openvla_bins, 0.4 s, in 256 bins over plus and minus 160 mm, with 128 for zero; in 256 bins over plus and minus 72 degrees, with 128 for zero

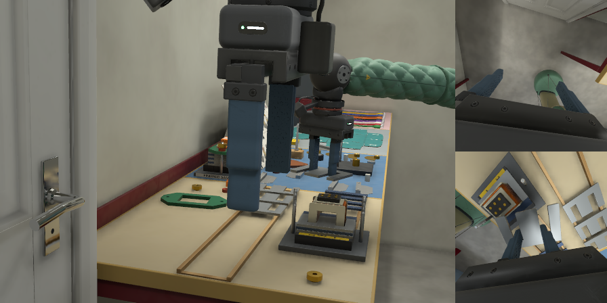R 209 36 1284, -4 98 20, -74 -17 65, 38. L 27 16 443, -4 98 19, 27 -18 95, 110. Base. Camera 422, 4 -98 -19

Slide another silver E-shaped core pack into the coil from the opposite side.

144 174 134 129 88 121 64 128 128 128 128 128 128 255 128 128 128
